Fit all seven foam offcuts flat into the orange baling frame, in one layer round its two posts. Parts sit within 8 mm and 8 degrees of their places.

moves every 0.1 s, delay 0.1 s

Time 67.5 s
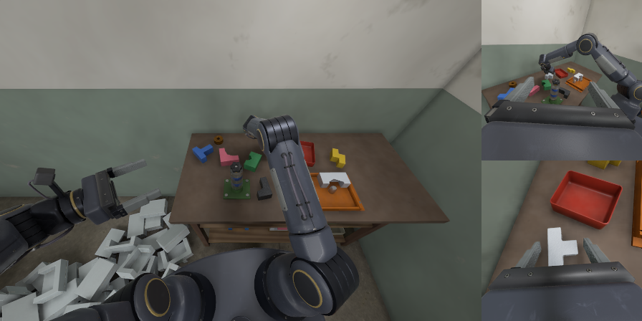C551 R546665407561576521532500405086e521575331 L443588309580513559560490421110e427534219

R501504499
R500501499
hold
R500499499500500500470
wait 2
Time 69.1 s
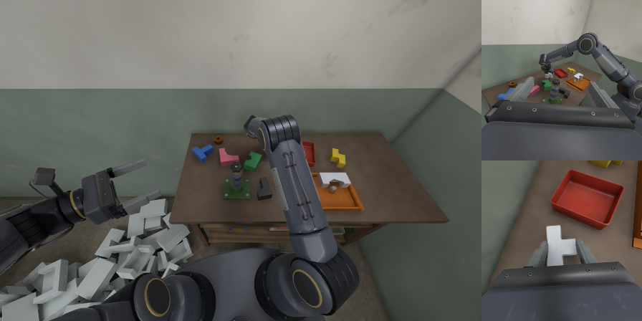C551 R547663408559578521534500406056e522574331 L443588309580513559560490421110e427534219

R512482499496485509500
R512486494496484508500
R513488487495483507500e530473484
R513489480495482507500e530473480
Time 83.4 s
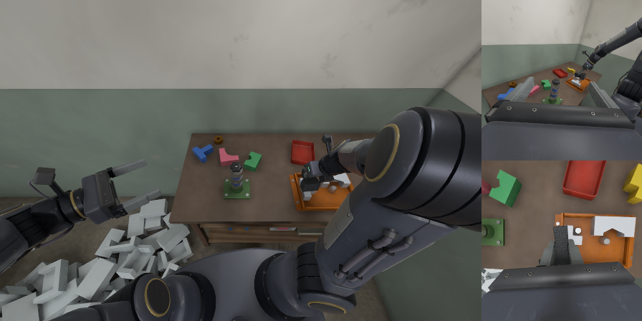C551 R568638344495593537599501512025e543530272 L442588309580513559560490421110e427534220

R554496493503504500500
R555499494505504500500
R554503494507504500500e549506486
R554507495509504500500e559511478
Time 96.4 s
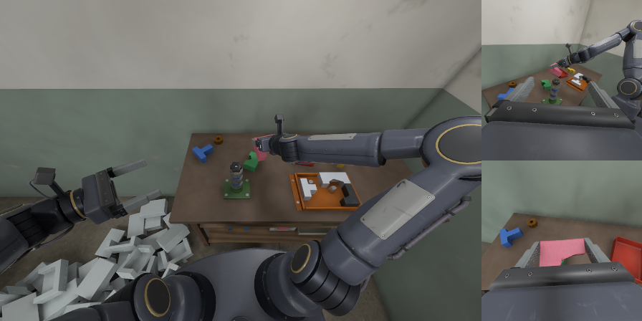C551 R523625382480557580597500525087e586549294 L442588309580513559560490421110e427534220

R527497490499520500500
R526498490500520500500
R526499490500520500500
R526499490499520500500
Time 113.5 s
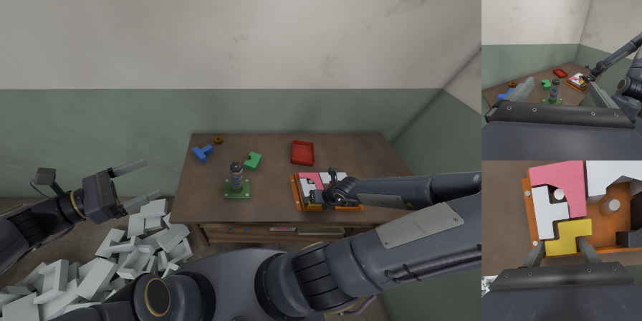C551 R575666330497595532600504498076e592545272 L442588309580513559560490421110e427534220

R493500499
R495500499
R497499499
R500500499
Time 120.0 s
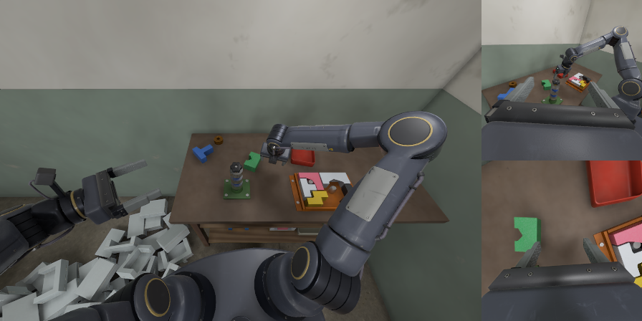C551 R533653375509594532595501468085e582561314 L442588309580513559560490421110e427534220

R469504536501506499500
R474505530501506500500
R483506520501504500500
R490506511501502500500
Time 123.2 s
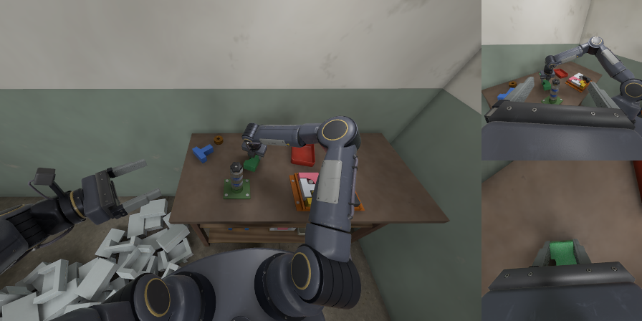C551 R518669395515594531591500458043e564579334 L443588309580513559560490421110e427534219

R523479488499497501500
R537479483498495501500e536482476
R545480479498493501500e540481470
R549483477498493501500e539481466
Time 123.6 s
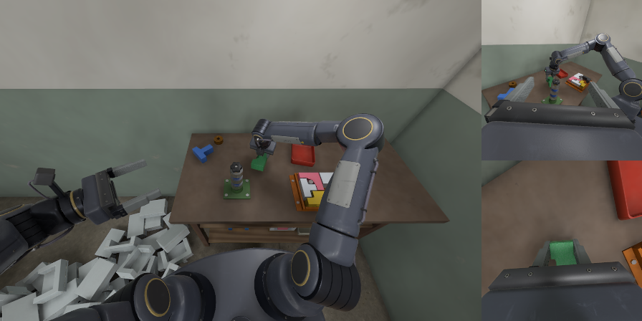C551 R528661390512595530593500462043e573573328 L443588309580513559560490421110e427534219

R548485477498493501500e535481464
R548488477497493501500e532483463
R549489476497493501500e529484461
R549490476497493500500e525486461
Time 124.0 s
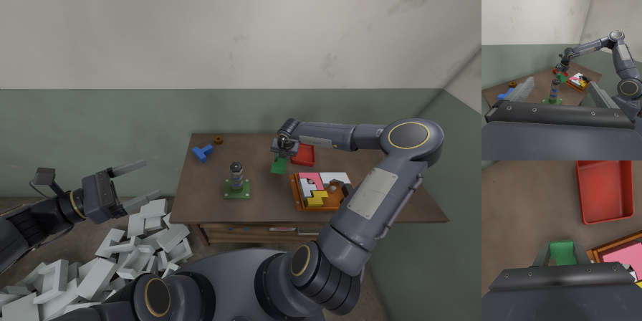C551 R548656381508596528596501472043e588565313 L442588309580513559560490421110e427534219

R549491476498493500500
R549492476498493500500
R550493475497493500500
R550494475497493500500
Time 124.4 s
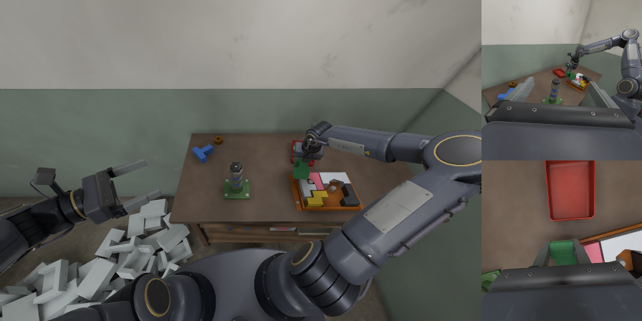C551 R569652371504596526598500482043e597559296 L442588309580513559560490421110e427534220

R551496475497493500500
R550498476497492500500
R550501476497492500500e514503471
R545505478498493500500e514507477
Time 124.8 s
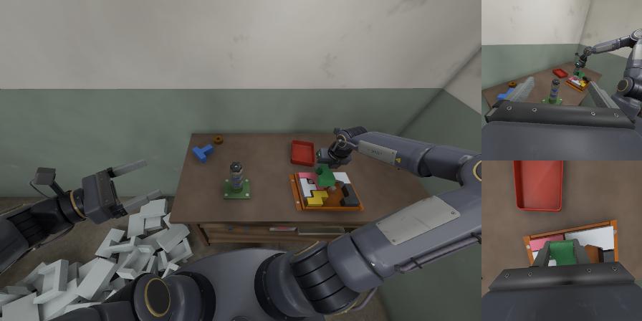C551 R590651361501598522600500493043e601556282 L442588309580513559560490421110e427534220

R539510480498495500500e512508483
R529512486498496500500
R516512492
R506509496500499500500
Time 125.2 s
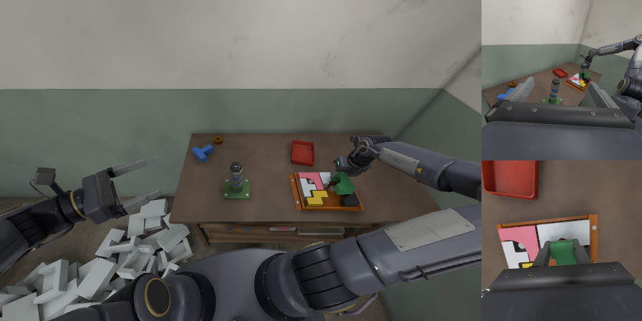C551 R604655354499598519600501500043e606559275 L442588309580513559560490421110e427534220

hold
hold
R499499500
hold
hold
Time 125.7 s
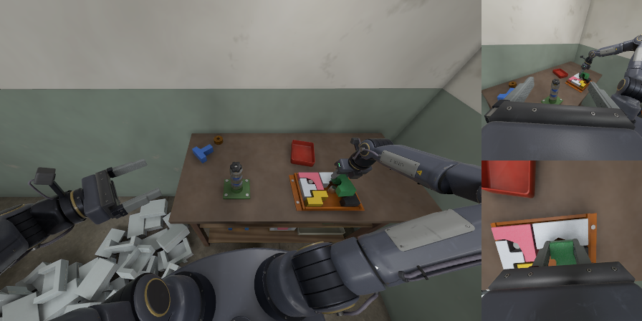C551 R605657354499598520600501500043e608561274 L442588309580513559560490421110e427534220

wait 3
R498501500498500499500
R498504500497499499500
R499507500497499500500
R500509499497500500500
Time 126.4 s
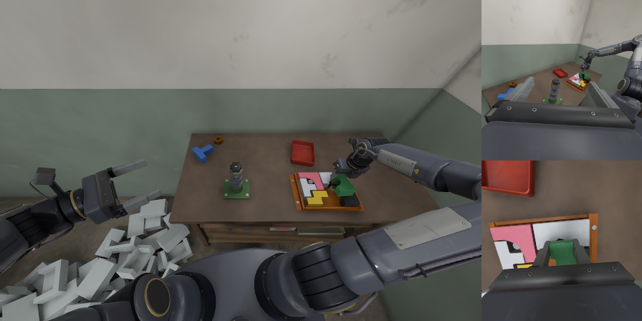C551 R605658354500599517600500501043e608561276 L442588309580513559560490421110e427534220

R499507500
R499504500
R500502502
R500500504501500500500
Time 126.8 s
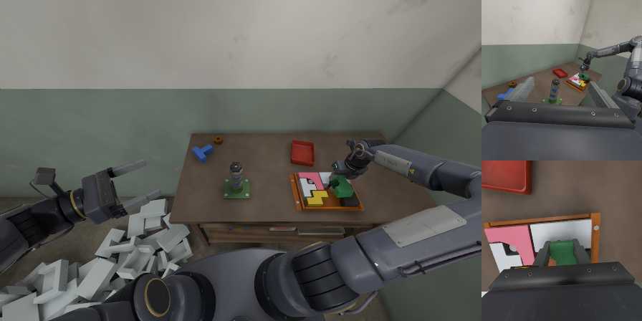C551 R605661354500599515600500501043e609563278 L442588309580513559560490421110e427534220

R499499505503500500500
R499499504504500500500
R500500502507500500500
R500500500509500500500
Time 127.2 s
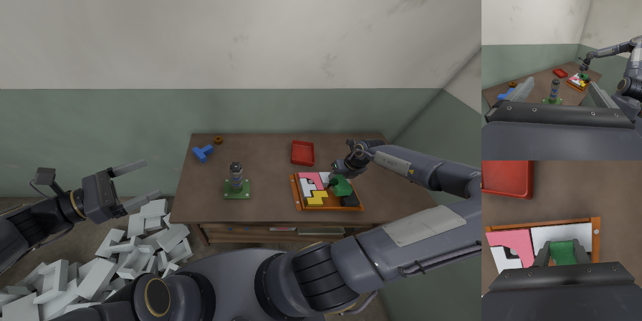C551 R605661357500598519600500501043e609564278 L442588309580513559560490421110e427534220

R500500498510500500500
R499500498510500500500
hold
R500499499503500500500
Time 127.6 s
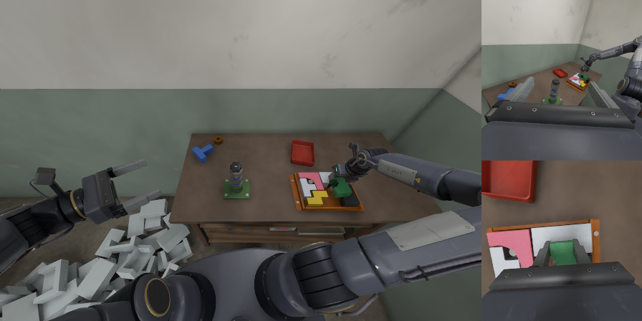C551 R605662356500595532600500501043e609562274 L442588309580513559560490421110e427534220

hold
R500500499500500500500
R499500499500500500535
hold
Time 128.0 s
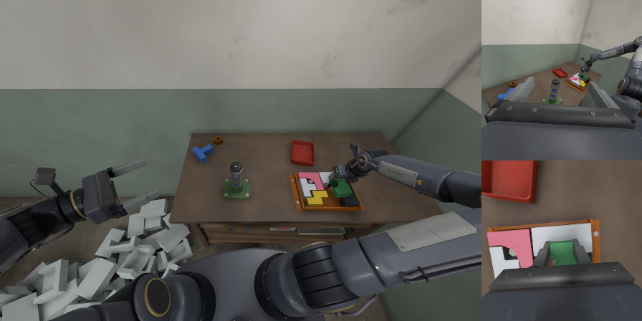C551 R605662356500595533600500501043e609562273 L442588309580513559560490421110e427534220

hold
R500499500
hold
hold
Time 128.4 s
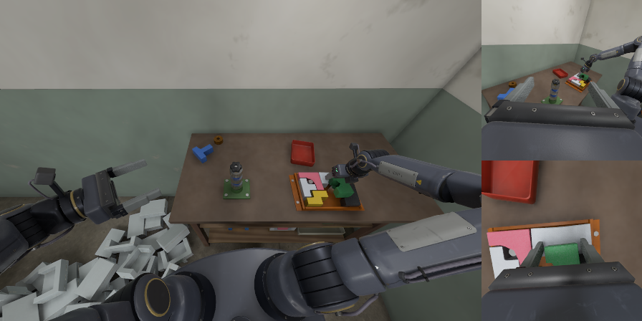C551 R605662356500594533600500501078e609562273 L442588309580513559560490421110e427534220

R499498499
R499495499
R500490499
R500485499
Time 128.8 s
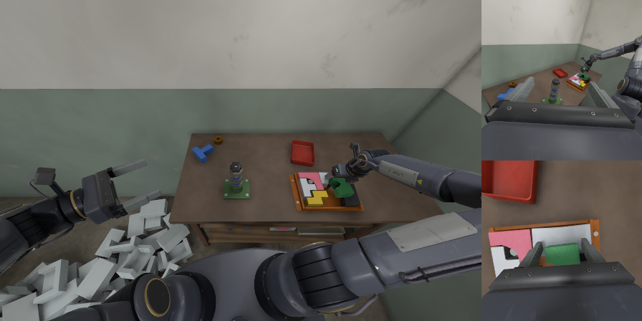C551 R604661356500594533600500501078e608561272 L442588309580513559560490421110e427534220

R500482499
R499481498
R499483498500500500460
R499490497500500500460
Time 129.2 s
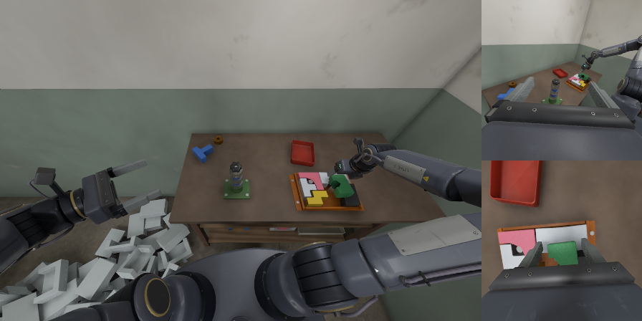C551 R605654356500594533600500501078e606558270 L442588309580513559560490421110e427534220

R499497498501500500460
R499500498
R499500498501500500461
R499504498
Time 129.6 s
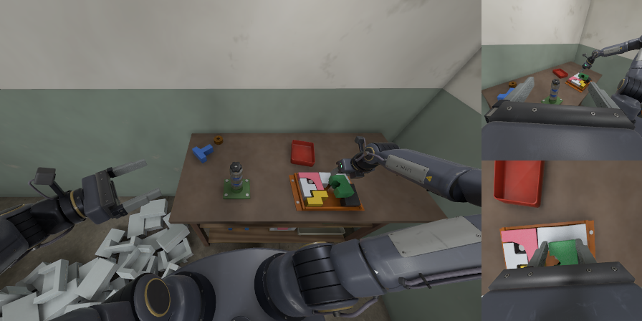C551 R604652355500594534600500501048e605556269 L442588309580513559560490421110e427534220

R500509499
R500512499
R499512499
R499511499
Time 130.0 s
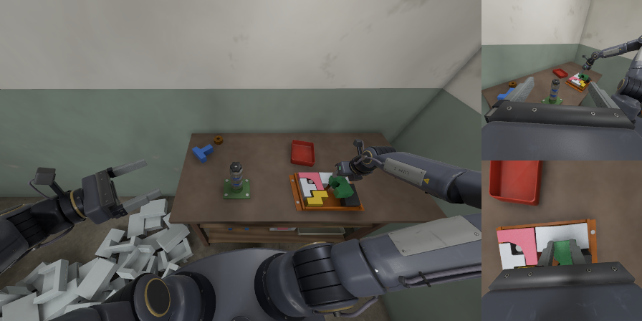C551 R604656355500594534600500501030e606558269 L442588309580513559560490421110e427534220

R499512499
R500513498
R499513497
R499511498
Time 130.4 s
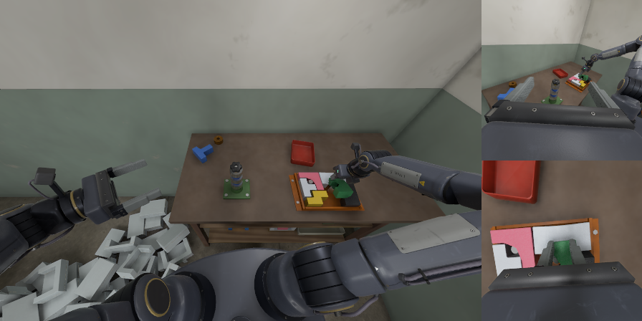C551 R604661355500594534600500501030e608560271 L442588309580513559560490421110e427534220

R500510498
R500508496
R500505494
R500503493
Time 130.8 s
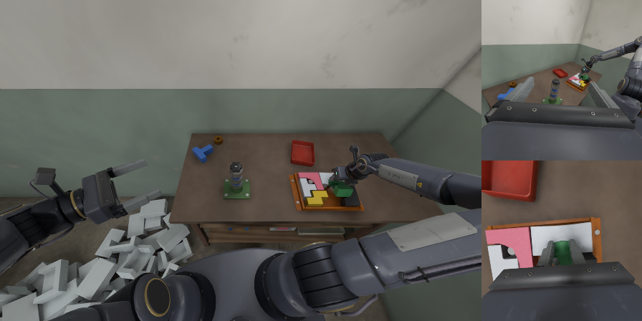C551 R604663355500594535600500501030e609561272 L442588309580513559560490421110e427534220

R500502493
R500501495
R499498497
R499494497
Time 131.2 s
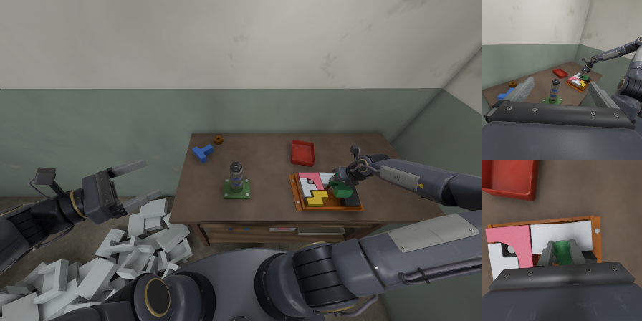C551 R604663354500594535600500501030e608560271 L442588309580513559560490421110e427534220

R500490495
R500485485
R500483474
R500484468
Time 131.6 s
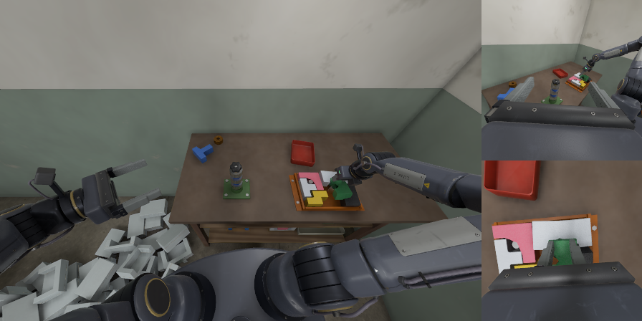C551 R604657351500594535600500501030e606557268 L442588309580513559560490421110e427534219

R499488468
R499493477
R500497486
R500504493
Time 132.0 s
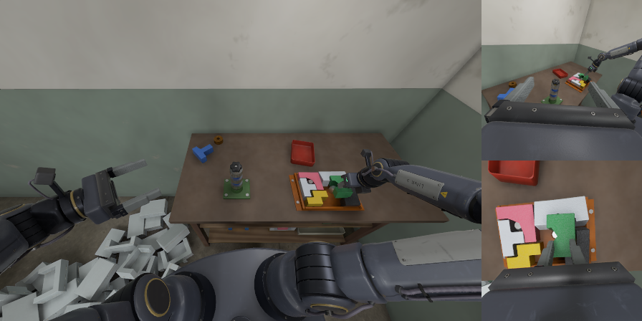C551 R604653340500594534600500501030e599550259 L442588309580513559560490421110e427534220

R500510497
R500514499
R500514499
R500513499
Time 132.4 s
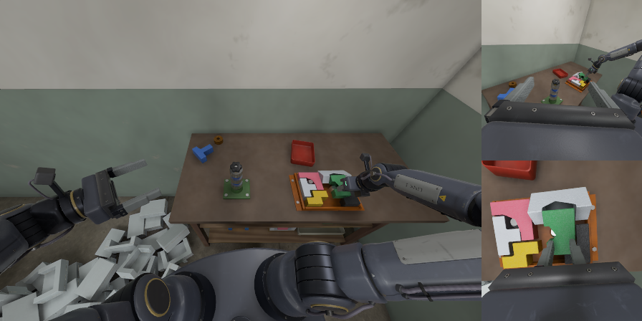C551 R605658339500594534600500501030e601551259 L442588309580513559560490421110e427534220

R500513499
R499511499
R499508499
hold
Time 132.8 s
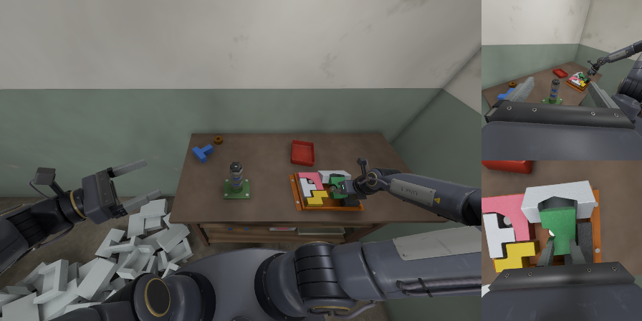C551 R604663339500594534600500501030e603554261 L442588309580513559560490421110e427534220

R499502498
hold
hold
hold
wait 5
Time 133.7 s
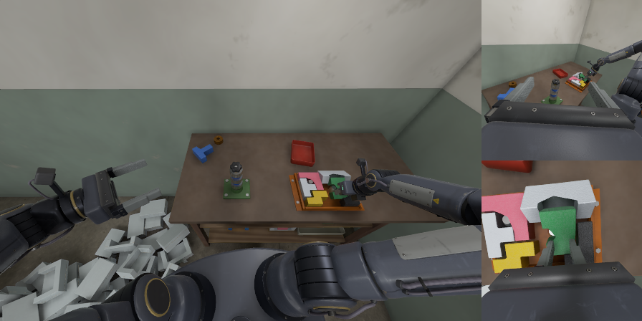C551 R604663339500594534600500501030e603554262 L442588309580513559560490421110e427534220

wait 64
R500500499
R500498499500501501500
R500497499
R499496499
R499494499
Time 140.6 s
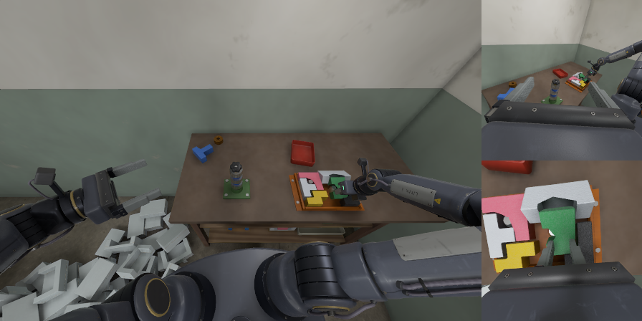C551 R605662338499594534600501500030e603554261 L442588309580513559560490421110e427534220

R499492500
R500489504
R500486510
R499486516
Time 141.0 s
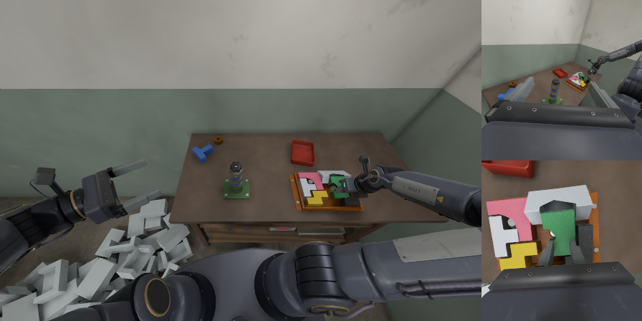C551 R604659340499594534600501500030e602553260 L442588309580513559560490421110e427534220

R498489521
R499494523
R499497522
R500500516
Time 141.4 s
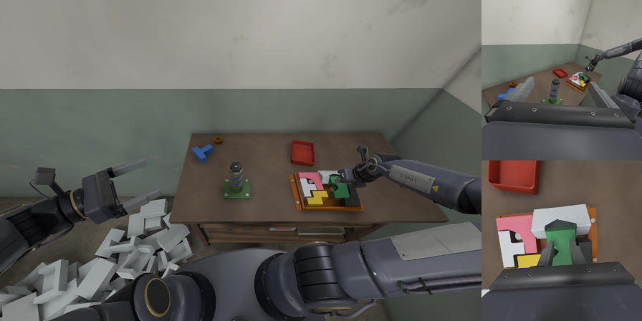C551 R604655348499594534600501500030e603554264 L442588309580513559560490421110e427534220

R499500510
R500501503
hold
hold
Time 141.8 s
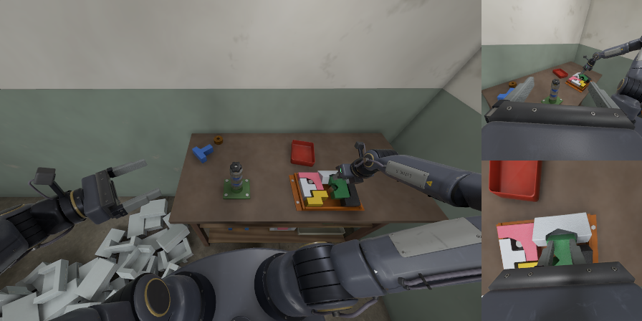C551 R604656352499594534600501500030e605556267 L442588309580513559560490421110e427534220

hold
R499499500500500500540
R499499500500500500540
R499499499500500500540
R500499499500500500540
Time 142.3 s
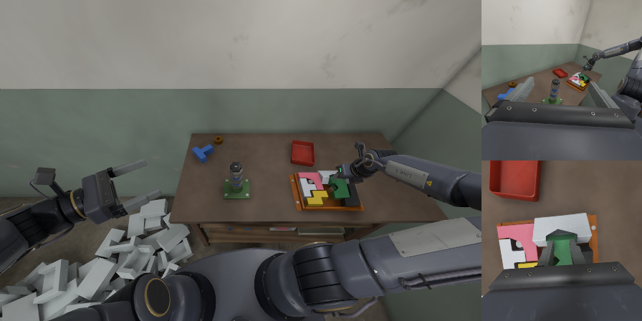C551 R604656352499594534600501500030e605556268 L442588309580513559560490421110e427534220

R500499499500500500540
R500499500500500500533
hold
hold
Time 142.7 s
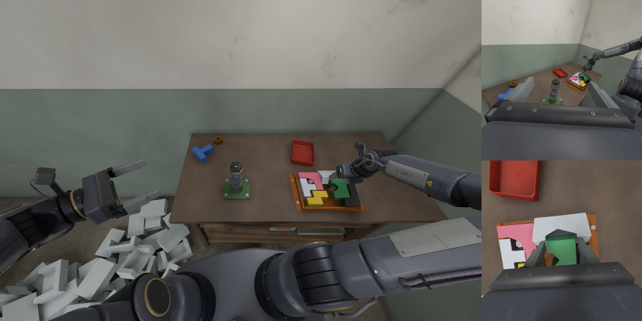C551 R604656352499594534600501500070e605556267 L442588309580513559560490421110e427534220

R499500499
hold
hold
hold
R500501498
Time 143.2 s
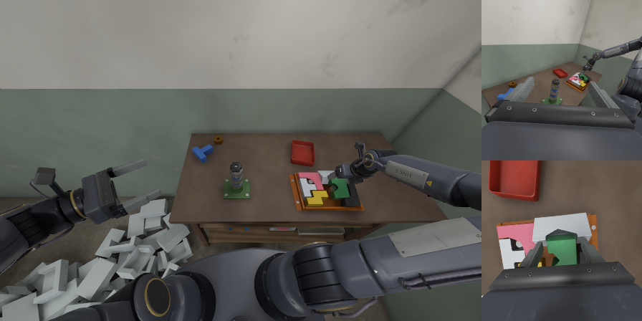C551 R604656352499594534600501500076e605556268 L442588309580513559560490421110e427534220

R500503495500499499500
R500506494
R499508495
R499509497
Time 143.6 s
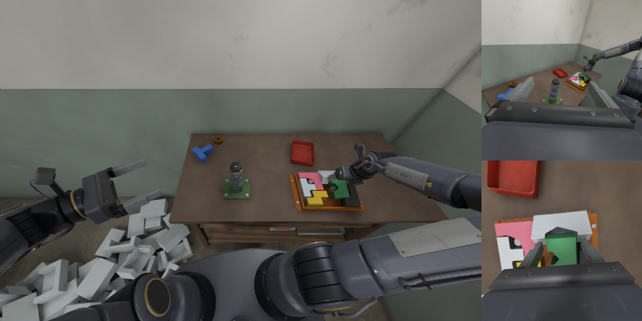C551 R604657351500594534600500501076e605556267 L442588309580513559560490421110e427534220

R500507498
R500504499
hold
hold
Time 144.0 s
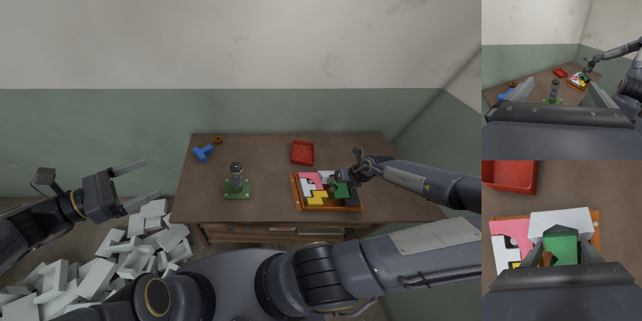C551 R604660350500594534600500501076e606557268 L442588309580513559560490421110e427534220

R499499499500500500470
hold
hold
hold
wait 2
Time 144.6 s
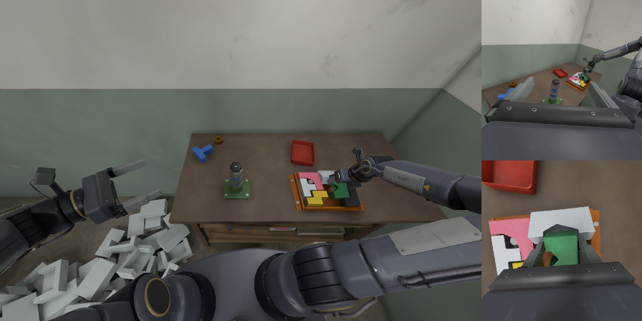C551 R604660350500594534600500501062e606557268 L442588309580513559560490421110e427534220

hold
hold
R500499500501500500500
R500497499503500500500
R499495497506500500500
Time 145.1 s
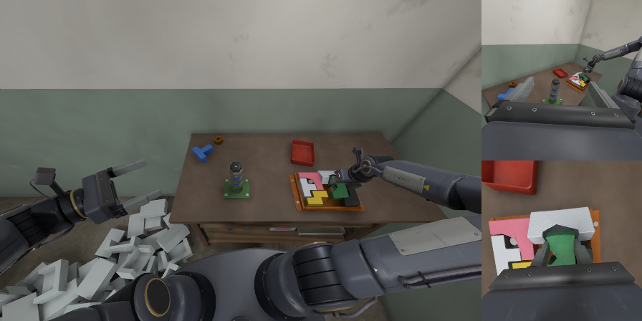C551 R604660350500594534600500501047e606557268 L442588309580513559560490421110e427534220

R499493496508500500500
R499492495509500500500
R500492496508500500500
R500493497506500500500
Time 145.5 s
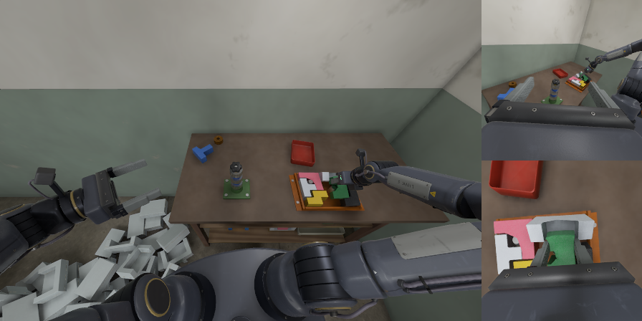C551 R604658349500590544600500501047e604555263 L442588309580513559560490421110e427534220

R500494499502500500500
R500494500499500500500
hold
hold
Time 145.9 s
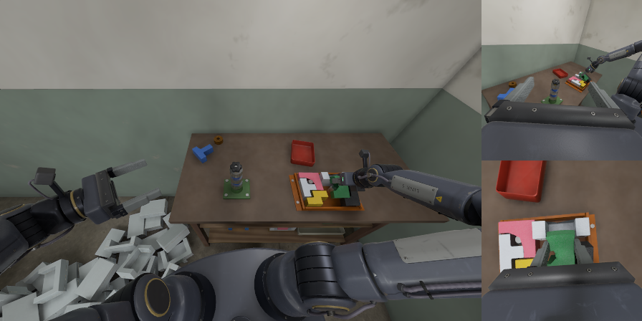C551 R604656348500588547600500501047e603554260 L442588309580513559560490421110e427534220

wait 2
R499498500
R500496501
R500495502
R500494502
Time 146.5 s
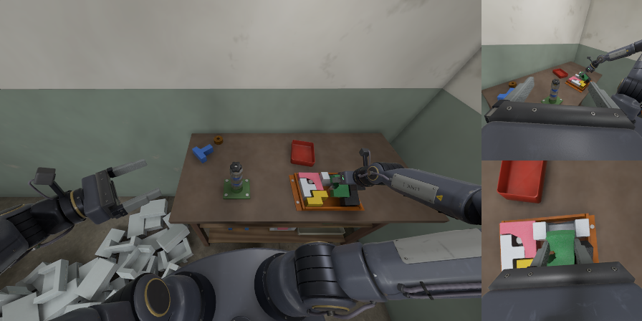C551 R604655349500588547600500501047e603554260 L442588309580513559560490421110e427534220

R500492502
R501491502
R500491502
R499490501
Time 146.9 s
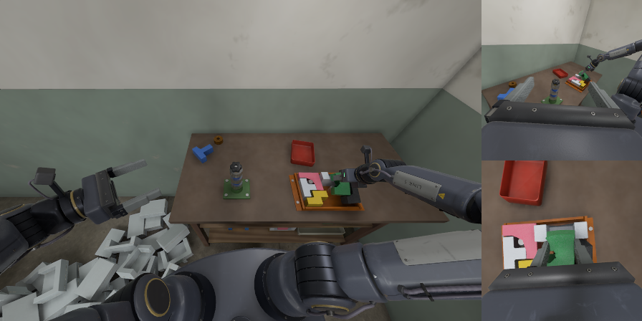C551 R604652350500588547600500501047e602553260 L442588309580513559560490421110e427534220

R499489500
R499489500
R499489501
R499490500
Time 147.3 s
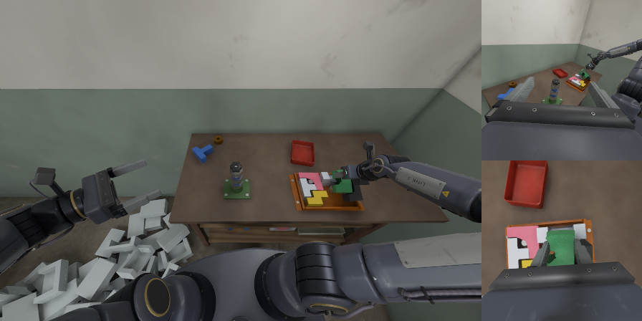C551 R604648350500588547600500501047e601552258 L442588309580513559560490421110e427534220

hold
hold
R499499500
hold
L500499500500500500480
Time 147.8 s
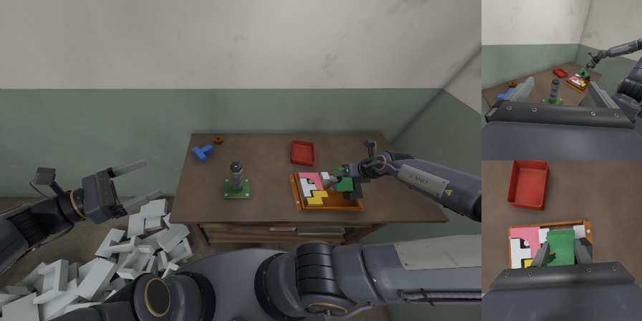C551 R604645350500588547600500501047e600551257 L442588309580513559560490421110e427534220

R499498499 L501495501
R498496500 L503490504500499499500
R497494500499501500500 L510486514501496498500
R496493500 L519485524501493498500
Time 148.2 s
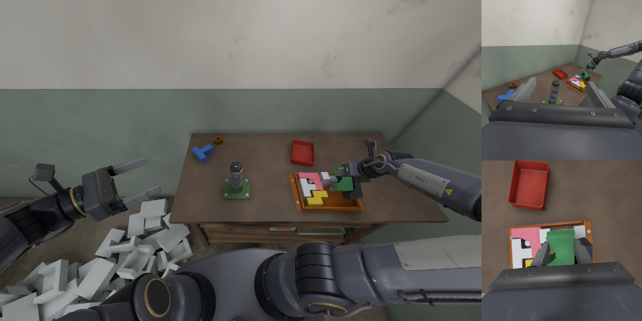C551 R604644351500588547600500501047e599550257 L444585311579512560561489421095e427535219

R489492501498502500500 L529489531501491499500
R481491501496503500500 L536494534499489501500
R473491502495504500500 L540501531497488504500
R468492503494506500500 L544506526495488506500
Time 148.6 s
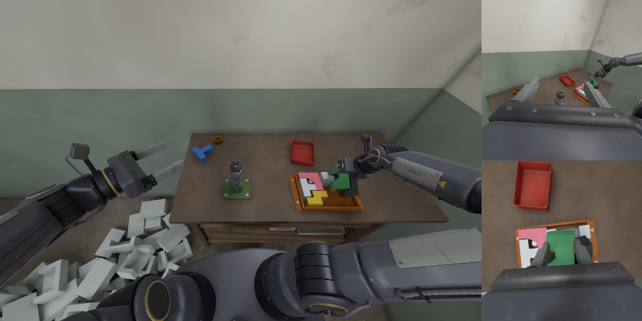C551 R598641351501590543600500497047e595547259 L456581324571512570571489430090e426536216

R463495503493507501500 L548511519492489509500
R462497503492507501500 L547516512490491510500
R465500503493506501500 L543517505490492510500
R468501503494505501500 L539517501490494510500
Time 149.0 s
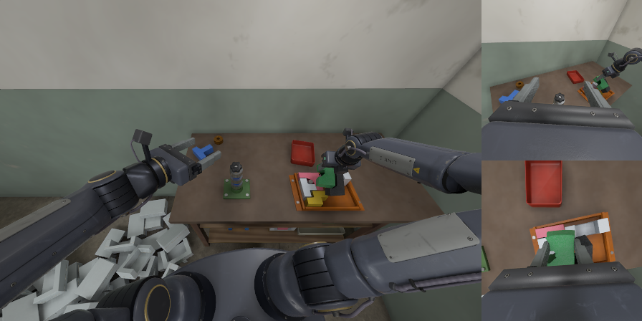C551 R583639352505594533599500487047e588542266 L476586332558529576581491442090e422536218

R470502502494505501500 L537518498491495510500e495494529
R472502502494505501500 L533518498492496508500e495494536
R472503502495505502500 L531519497491496507500
R470504502495505502500 L533519496491496507500
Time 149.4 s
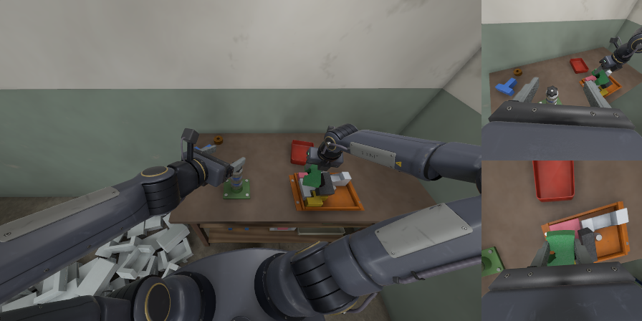C551 R571641354505597525598500480047e590545274 L490594332547545576586495449090e418534230

R465505503493506502500 L538525494490496508500
R461507504492507502500 L542530494490496508500
R460509504492507502500 L542534494491497507500
R461511502493507502500e500519539 L539537495492497506500
